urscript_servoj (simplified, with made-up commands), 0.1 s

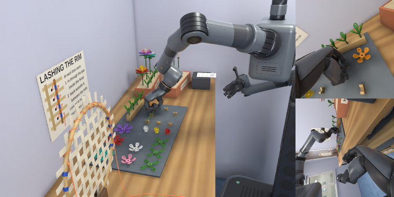R joints -43 15 -10 111 -75 83 -160, 217 -57 941, -34 83 44, 64 55 -53, 50, tips 17 13 124, 27 79 125, 6 80 125, -16 80 121. L joints 99 68 -124 106 -127 52 -71, 541 274 881, 0 0 -100, -86 -52 0, 0, tips 17 -37 108, 24 -51 109, 6 -44 74, -13 -40 66. Torso joints 682. Base. Camera -25 1328 1491, 45 -79 -41, -88 -47 -5
right: servoj([-0.7561, 0.2673, -0.1767, 1.9355, -1.3142, 1.4408, -2.7954])
right: rq_move(122)
right: set_thumb([0.017, 0.013, 0.124])
right: set_index([0.027, 0.079, 0.125])
right: set_middle([0.006, 0.080, 0.125])
right: set_ring([-0.016, 0.080, 0.121])
left: servoj([1.7304, 1.1951, -2.1562, 1.8568, -2.2126, 0.9139, -1.2420])
left: rq_move(255)
left: set_thumb([0.017, -0.037, 0.108])
left: set_index([0.024, -0.051, 0.109])
left: set_middle([0.006, -0.044, 0.074])
left: set_ring([-0.013, -0.040, 0.066])
set_torso([0.682])
set_base([0.000, 0.000, 0.0000])

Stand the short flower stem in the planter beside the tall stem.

right: rq_move(121)
right: set_middle([0.006, 0.081, 0.125])
left: rq_move(254)
left: set_thumb([0.018, -0.044, 0.103])
left: set_index([0.023, -0.042, 0.103])
left: set_middle([0.006, -0.044, 0.072])
left: set_ring([-0.013, -0.040, 0.064])
set_base([0.000, 0.000, -0.0001])
